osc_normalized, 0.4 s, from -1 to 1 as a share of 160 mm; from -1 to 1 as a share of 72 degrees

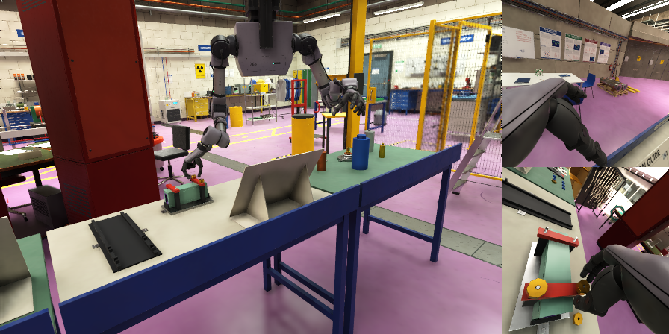R 239 -406 128, -1 1 -100, -3 -100 -1, 35, tips 15 22 124, 23 72 125, 5 71 125, -11 41 63, -27 38 56. L 459 262 427, 40 -63 -66, -92 -32 -24, 96, tips 15 12 123, 26 -105 124, 5 -106 125, -16 -106 122, -40 -102 103. Base. Camera 1669 -280 569, -95 11 -28, 12 99 -4

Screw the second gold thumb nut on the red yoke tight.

[-0.004, 0.008, 0.000, 0.003, 0.003, 0.661, 0.29, 0.000, 0.000, 0.000, 0.000, 0.000, 0.000, 0.000, 0.000, 0.000, 0.001, 0.001, 0.007, 0.001, -0.002, 0.010, 0.000, 0.000, 0.000, 0.000, 0.000, 0.000, -1.00, 0.000, 0.000, 0.000, 0.000, 0.000, 0.000, 0.000, 0.000, 0.000, 0.000, 0.000, 0.000, 0.000, 0.000, 0.000, 0.000, 0.000, 0.000]
